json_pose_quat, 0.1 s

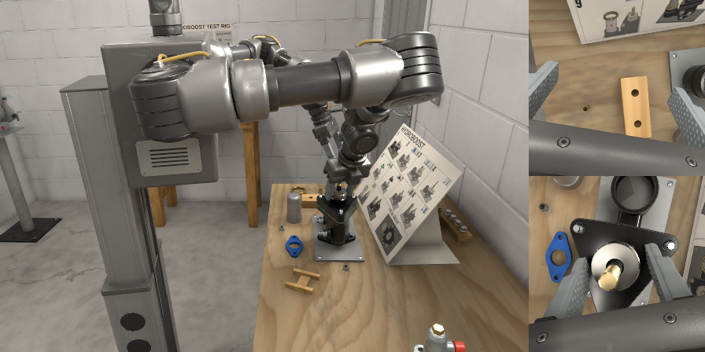R 453 40 159, -8 37 -92, 98 21 0, 56. L 526 295 173, 37 -21 -91, -50 -87 0, 110. Base. Camera 155 -852 630, 9 91 -41, 99 -12 -3
{"right": {"position": [0.453, 0.040, 0.159], "rotation": [0.152, -0.618, -0.761, -0.122], "gripper": 0.056}, "left": {"position": [0.526, 0.295, 0.173], "rotation": [0.054, 0.943, -0.252, 0.208], "gripper": 0.110}, "base": [0.000, 0.000, 0.000]}

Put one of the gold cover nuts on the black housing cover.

{"right": {"position": [0.453, 0.040, 0.166], "rotation": [0.153, -0.618, -0.762, -0.121]}, "left": {"position": [0.520, 0.295, 0.169]}}
